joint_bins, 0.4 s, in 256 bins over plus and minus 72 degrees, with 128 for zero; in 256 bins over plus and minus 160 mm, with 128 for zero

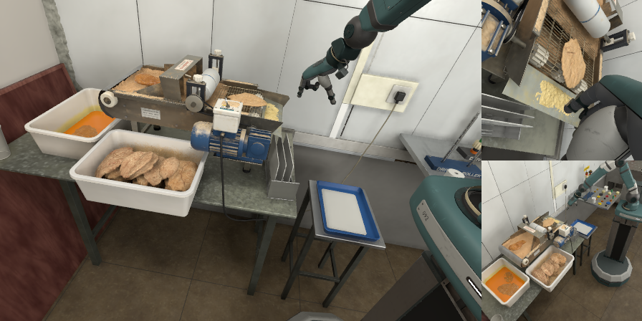R joints 69 23 113 10 -40, 241 -508 1149, -34 -19 -92, 78 -61 -16, 69, tips 15 -10 123, 16 104 124, 6 44 74. Torso joints 815. Base. Camera 514 280 1465, -7 -80 -60, -99 -1 12

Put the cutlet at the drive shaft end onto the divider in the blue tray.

118 137 109 128 134 183 128 128 128 128 128 128 128 128 128 128 128 128 128
